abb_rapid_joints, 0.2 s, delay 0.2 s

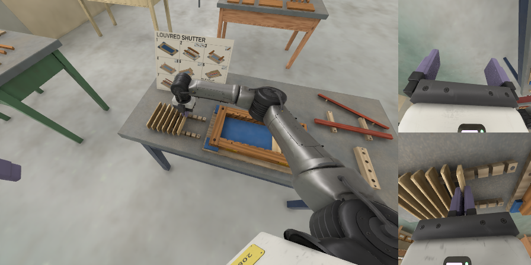R joints 74 33 -77 79 -104 91 94, 613 -212 50, 0 0 -100, -76 -65 0, 5. L joints 117 56 -103 102 107 -97 45, 501 323 290, 0 0 -100, 0 -100 0, 94. Torso joints 307. Base. Head -33 60. Camera 216 -36 588, 42 -27 -87, -55 -84 0
T_ROB_R: MoveAbsJ [73.5,33.5,-77.2,79.0,-104.2,91.0,93.6], vmax, fine, tool0;
T_ROB_R: g_MoveTo 4.9;
T_ROB_L: MoveAbsJ [117.4,56.2,-102.8,101.5,106.8,-97.0,44.8], vmax, fine, tool0;
T_ROB_L: g_MoveTo 94.0;
Set_torso [307.4];
Set_base [0.0,0.0,0.0];
Set_head [-33.0,59.9];

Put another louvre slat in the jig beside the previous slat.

T_ROB_R: MoveAbsJ [73.6,45.0,-73.9,94.0,-101.6,91.7,96.6], vmax, fine, tool0;
T_ROB_R: g_MoveTo 0.0;
Set_base [0.0,0.2,0.0];
